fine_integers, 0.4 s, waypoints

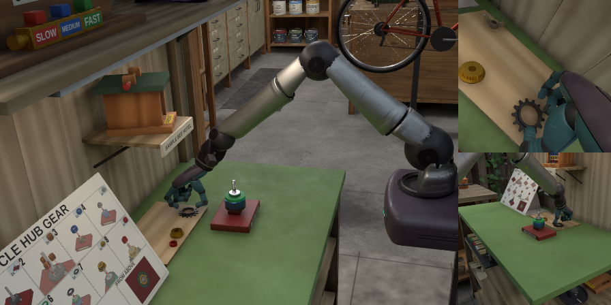R 705 66 20, -4 15 -99, 96 26 0, 30, tips 16 16 107, 16 78 107, 6 44 74, -10 40 66, -21 39 60. Base. Camera 157 1264 770, 30 -87 -40, -95 -29 -7
70535,6610,2023,-18280,-23920,-1451,3022,1644,1573,10697,1600,7817,10729,620,4372,7440,-1009,4039,6636,-2148,3916,5955,0,0,0

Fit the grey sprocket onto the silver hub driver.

70492,6650,831,-18294,-23921,-1484,3009,1640,1551,10687,1604,7823,10724,621,4374,7451,-1013,4042,6654,-2105,3923,5896,-10,-17,0
